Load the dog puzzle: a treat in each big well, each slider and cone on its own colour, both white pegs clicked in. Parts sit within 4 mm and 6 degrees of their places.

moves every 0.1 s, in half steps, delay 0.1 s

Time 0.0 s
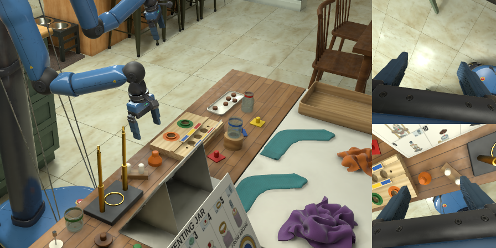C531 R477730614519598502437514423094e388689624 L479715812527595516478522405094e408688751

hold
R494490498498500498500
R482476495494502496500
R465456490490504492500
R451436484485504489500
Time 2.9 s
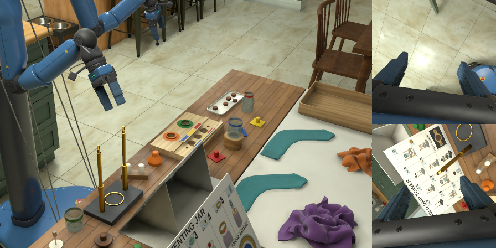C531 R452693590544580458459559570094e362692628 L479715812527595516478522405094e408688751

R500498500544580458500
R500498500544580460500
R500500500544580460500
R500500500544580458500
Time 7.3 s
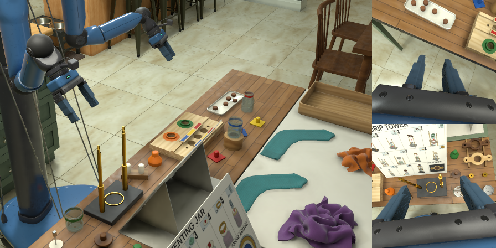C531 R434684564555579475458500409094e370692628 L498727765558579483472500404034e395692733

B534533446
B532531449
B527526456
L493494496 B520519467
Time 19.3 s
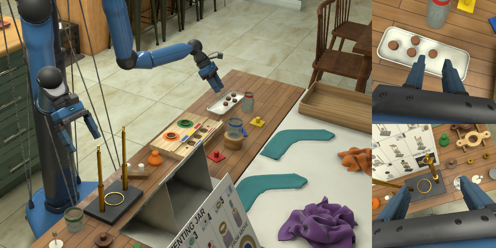C531 R432713564548580464440500420094e382720640 L556763754556579475459499409034e448719743

L541546484
L528536488500500500500
L513524493
L503514497
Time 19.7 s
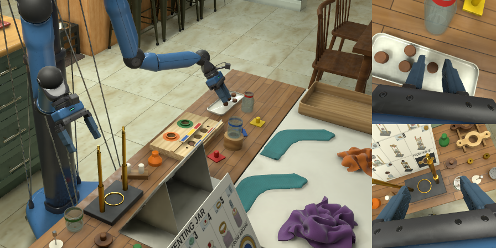C531 R432713564548580464440500420094e382720640 L563773751556579475460500408034e454718744

L502506499500500500486
hold
L501502502
hold
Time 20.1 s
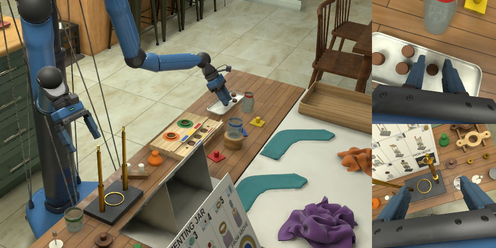C531 R432713564548580464440500420094e382720640 L564774751556579475460499408034e454718744

hold
hold
hold
L498498501502500499496
hold
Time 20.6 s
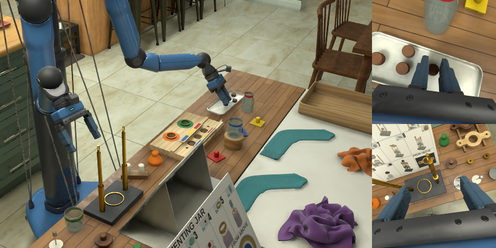C531 R432713564548580464440500420094e382720640 L564774751556579475460500408023e455718744

hold
hold
L500482500
L498464494
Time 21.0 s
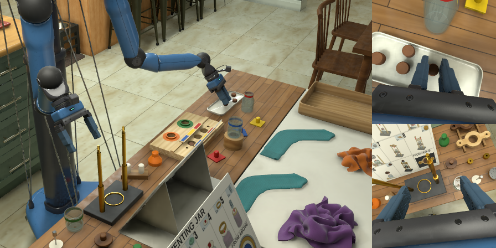C531 R432713564548580464440500420094e382720640 L563773751556579476460501408023e454718744

L489452474498504501500
L480448450498508501500
L470454428500510500500
L463466413500512500500
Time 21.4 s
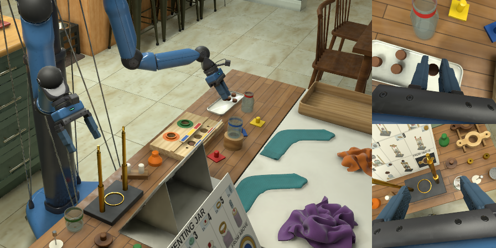C531 R432713564548580464440499420094e382720640 L560763743555579474456500410023e451719742

L460476406498514501500
L462482405498516501500
L462488405500516500500
L460494404500516500500
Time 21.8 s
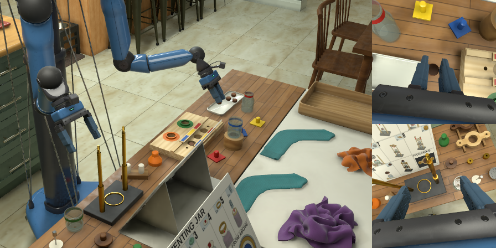C531 R432713564548580464440500420094e382720640 L552758722552579468447500415023e443720738

L460494404497516499500
L460492404497518499500
L460492404498518501500
L460494406498516501500
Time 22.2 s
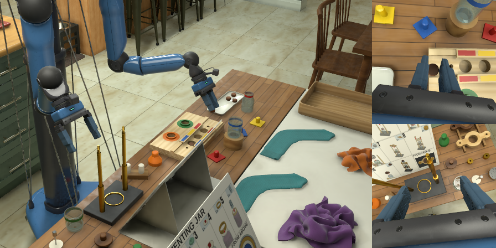C531 R432713564548580464440500420094e382720640 L541756698547579461436500423023e436720737

L460502406500516500500
L459508406500518500500
L459516415498518501500
L461522427498514501500
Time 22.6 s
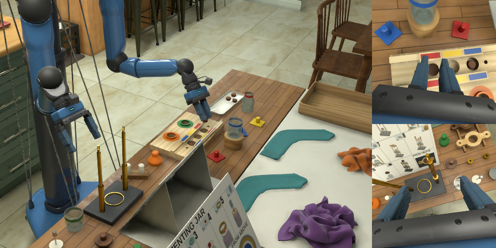C531 R432713564548580464440500420094e382720640 L532758678542579455426500432023e435720737

L470520445500510500500
L481516464500508500500
L492508484
L497502497
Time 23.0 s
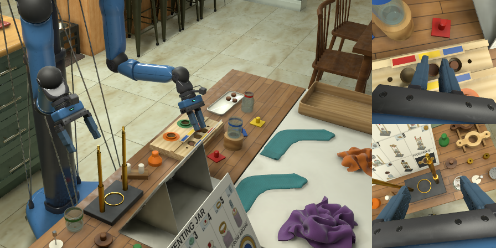C531 R432713564548580464440500420094e382720640 L528762669539579453423500437023e436720736

hold
hold
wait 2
L502510499
L502520499
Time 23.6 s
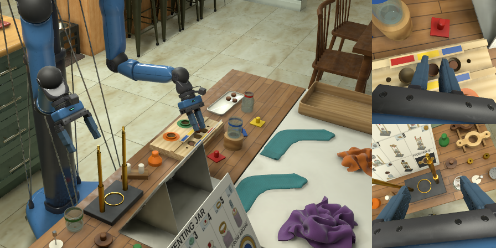C531 R432713564548580464440500420094e382720640 L527762669539579453423500437023e436720736

L502524499
L500526500500500500510
L500522500500500500508
L500514500
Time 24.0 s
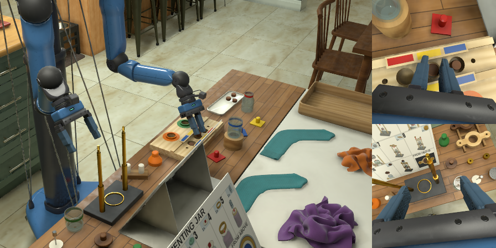C531 R432713564548580464440500420094e382720640 L528767669539579453423500437023e436720736

hold
hold
hold
hold
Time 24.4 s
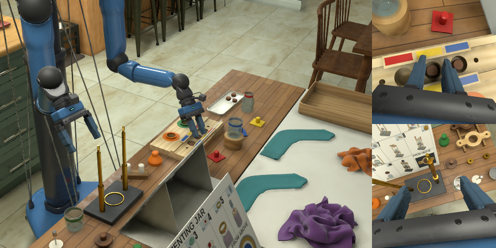C531 R432713564548580464440500420094e382720640 L528769669539579453423500437031e436720736

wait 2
L494486506
L487468517
L482450534500498500500
L484442550500496500500
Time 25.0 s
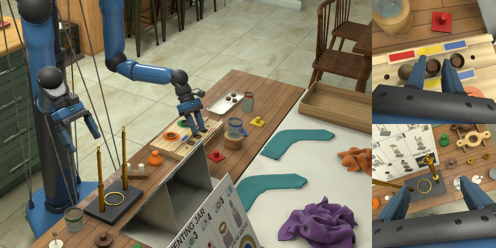C531 R432713564548580464440500420094e382720640 L526764671539579453423500436031e434720737

L498454573500492500500
L516474594500488500503
L525486601500486500500
L530492602500484500500
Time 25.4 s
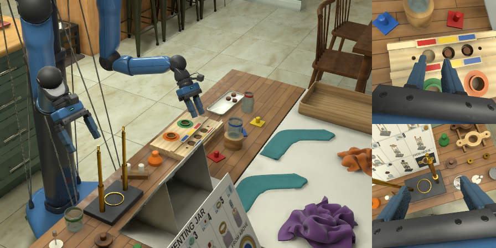C531 R432713564548580464440500420094e382720640 L527755692543579456428500430034e426720740

L531498601500482500500
L533500601500482500500
L536504602502482499500
L538506601502482499500
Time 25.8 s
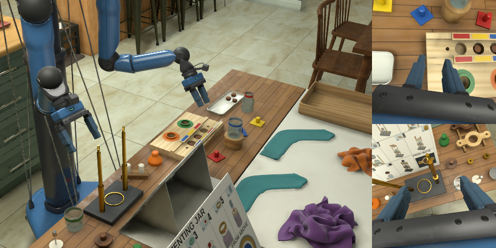C531 R432713564548580464440500420094e382720640 L534754711548579461437499422034e426720738

L538506601502482499500
L536504602500480500500
L536504602501480502500
L536504602503480501500
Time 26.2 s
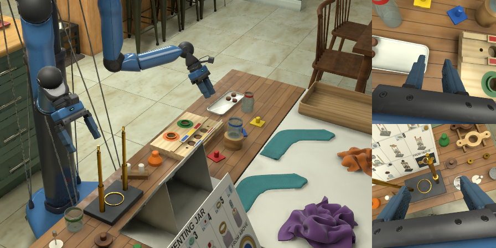C531 R432713564548580464440500420094e382720640 L543756736553579469450499413034e434720738

L536504602502480499500
L536504602502482499500
L534502596500482500500
L531502587500484500500
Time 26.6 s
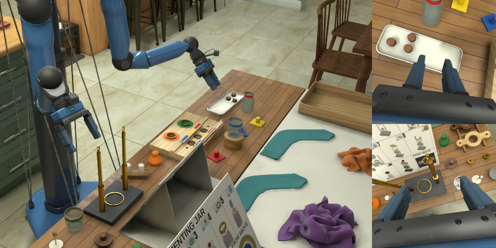C531 R432713564548580464440500420094e382720640 L550756758557579476462499407034e444720742

L523502564502488499500
L515500542502492499500
L507498521
hold
